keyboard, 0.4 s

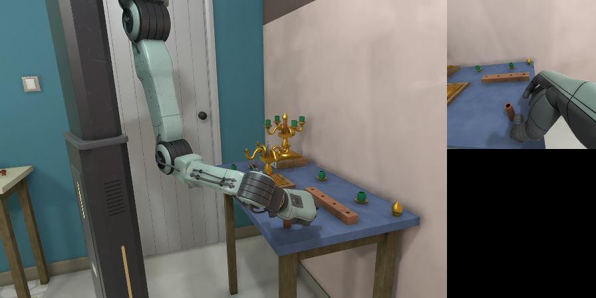R 177 405 767, -3 74 67, 100 0 4, 27, tips 22 24 129, 22 88 131, 8 53 90, -13 49 79. Base. Camera 470, -1 25 97, 100 5 0

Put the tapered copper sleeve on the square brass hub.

> f8 w12 x4 thumb 0 4 0 index -1 -4 0
